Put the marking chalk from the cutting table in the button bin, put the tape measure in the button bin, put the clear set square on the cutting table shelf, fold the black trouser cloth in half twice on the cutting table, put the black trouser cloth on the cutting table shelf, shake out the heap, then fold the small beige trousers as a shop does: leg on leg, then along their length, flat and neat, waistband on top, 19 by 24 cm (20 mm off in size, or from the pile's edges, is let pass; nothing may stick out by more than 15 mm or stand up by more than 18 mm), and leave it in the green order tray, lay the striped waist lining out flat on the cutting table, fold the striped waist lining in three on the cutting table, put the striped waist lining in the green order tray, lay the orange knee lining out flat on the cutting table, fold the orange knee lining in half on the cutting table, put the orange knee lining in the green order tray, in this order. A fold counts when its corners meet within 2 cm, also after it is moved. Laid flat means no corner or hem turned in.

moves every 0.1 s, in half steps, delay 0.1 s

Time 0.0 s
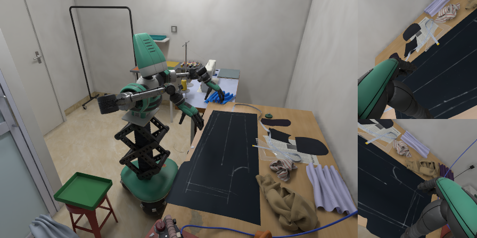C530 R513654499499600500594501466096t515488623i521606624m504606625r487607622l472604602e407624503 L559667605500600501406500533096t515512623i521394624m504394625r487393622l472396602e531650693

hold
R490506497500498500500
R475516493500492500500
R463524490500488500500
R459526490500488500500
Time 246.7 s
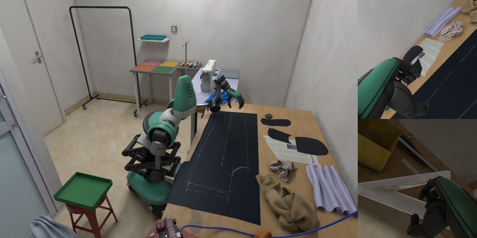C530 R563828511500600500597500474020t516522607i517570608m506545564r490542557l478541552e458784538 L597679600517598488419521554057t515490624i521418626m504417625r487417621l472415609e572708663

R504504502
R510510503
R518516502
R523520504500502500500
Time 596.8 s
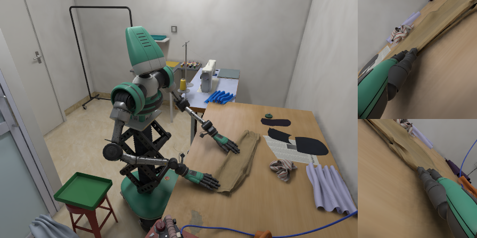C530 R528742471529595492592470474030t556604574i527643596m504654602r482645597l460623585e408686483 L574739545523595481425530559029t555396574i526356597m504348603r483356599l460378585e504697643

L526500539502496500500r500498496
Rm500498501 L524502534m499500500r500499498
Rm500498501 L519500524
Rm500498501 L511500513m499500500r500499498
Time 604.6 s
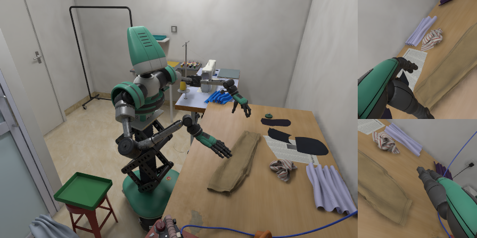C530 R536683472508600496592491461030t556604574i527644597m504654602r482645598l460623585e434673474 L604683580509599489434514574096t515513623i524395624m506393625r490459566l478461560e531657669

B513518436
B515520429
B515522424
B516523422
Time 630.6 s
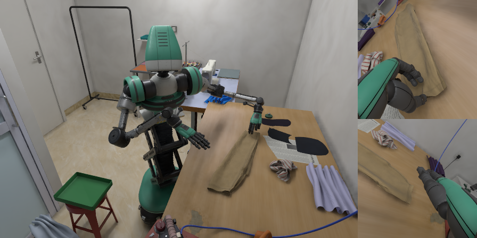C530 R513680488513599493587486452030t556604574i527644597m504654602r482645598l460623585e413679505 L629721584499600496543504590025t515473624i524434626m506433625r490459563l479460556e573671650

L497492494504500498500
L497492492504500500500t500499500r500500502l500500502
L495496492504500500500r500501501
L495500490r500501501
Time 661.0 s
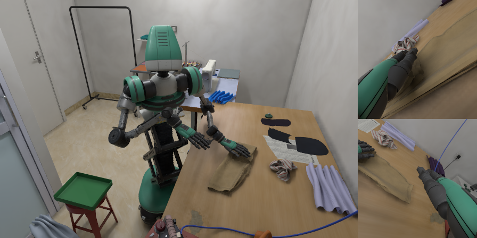C530 R513680488513599493587486452030t556604574i527644597m504654602r482645598l460623585e413679505 L584731521530593481421536550028t556396574i527357597m504350605r482356598l460377585e552698629

L522490538
L527500547m500499499
L527500547m500499499
L527500547m500498498
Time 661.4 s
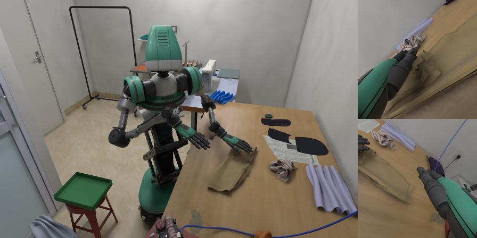C530 R513680488513599493587486453030t556604574i527644597m504654602r482645598l460623585e413679505 L589728529530594481421535550029t556396574i527357597m504347603r482355598l460377585e555695636

L527498545m500498498
L527500545m500498497
L527500545m500499498e510466541
L523506542m500500499e508468537
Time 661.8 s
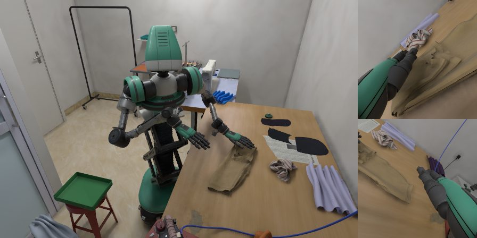C530 R513680488513599493587486452030t556604574i527644597m504654602r482645598l460623585e413679505 L595728539530593481421536551030t556396574i527357597m504345601r482355598l460377585e557689646

L520512536m500501501
L512530521
L503542508
L498542500
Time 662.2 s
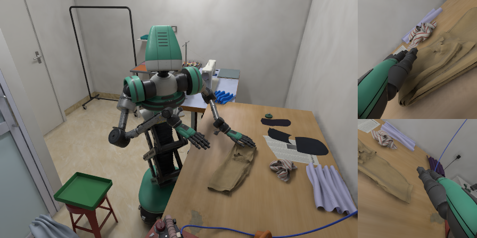C530 R513680488513599493587486452030t556604574i527644597m504654602r482645598l460623585e413679506 L598732545530593481421536550030t556396574i527357597m504346601r482355598l460377585e558684652

L500530500
L500516500
hold
hold
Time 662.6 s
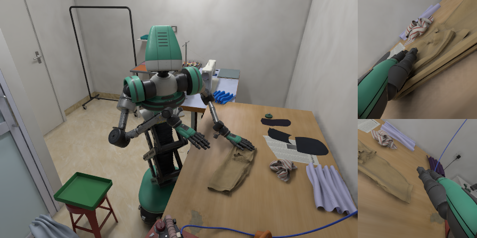C530 R513680488513599493587486452030t556604574i527644597m504654602r482645598l460623585e413679505 L598738545530593481421536550030t556396574i527357597m504346601r482355598l460377585e555686651

hold
hold
hold
L500498500
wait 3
L500504500
L500510500
L500512500
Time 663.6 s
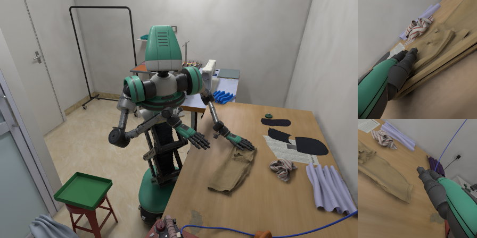C530 R513680488513599493587486452030t556604574i527644597m504654602r482645598l460623585e413679505 L598738545530593481421536550030t556396574i527357597m504346601r482355598l460377585e555687651

L500512500
L500512500
L500510500
L498508500m500501501
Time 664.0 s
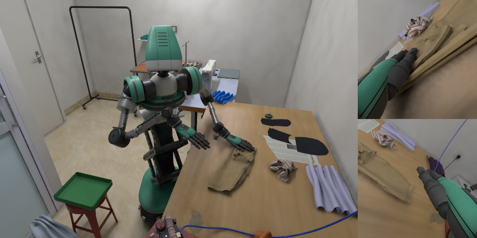C530 R513680488513599493587486452030t556604574i527644597m504654602r482645598l460623585e413679505 L598740545531593481421536550030t556396574i527356596m504346601r482354597l460377585e554687651

Le508496499
Lm500502502
L500504502r500502502
L500500502i500502502m500502503
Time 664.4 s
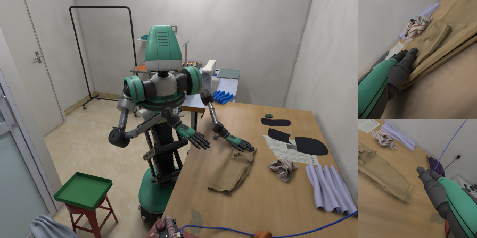C530 R513680488513599493587486452030t556604574i527644597m504654602r482645598l460623585e413679506 L598741545531593481422537550030t555396574i526356596m504346600r482354596l460377585e555687650

L500484502t500500501
L500464500
L500436500
L500416498i500499500m500500499
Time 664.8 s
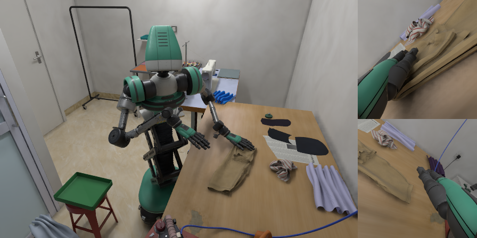C530 R513681488513599493587486452030t556604574i527644597m504654602r482645598l460623585e413679505 L598736545530593481421536550029t556396575i526357598m504347603r482356598l460377585e556686651

L494420485504510504500t501500500i500499499r500499499e540470502
L491434471507522505500e553462492
L488444463507528505500i500499498m500499499e557460486
L486446459507530505500t497499500i501498497
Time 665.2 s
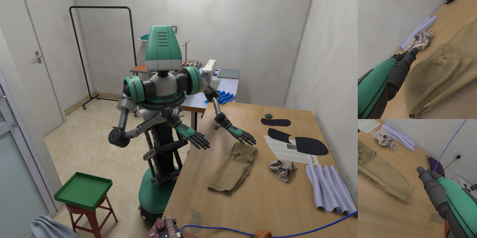C530 R513680488513599493587486452030t556604574i527644597m504654602r482645598l460623585e413679506 L597720541526595481426532559029t557397575i526358600m504347602r482355597l460377585e563680651

L486448459509530507500i501498497
L486446459507530507500t499500500
L486448459507530505500
L484448459507530505500
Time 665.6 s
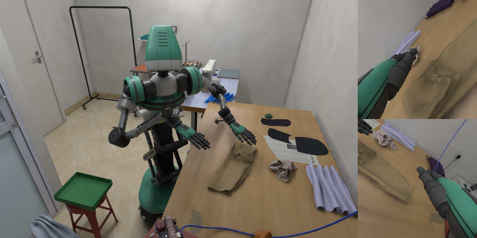C530 R513680488513599493587486452030t556604574i527644597m504654602r482645598l460623585e413679505 L593709532518597482440525576028t554396575i527359600m504347602r482355597l460377585e575671647

L486448459507530507500
L486448459507530507500
L486448459507530507500
L484450459507528507500
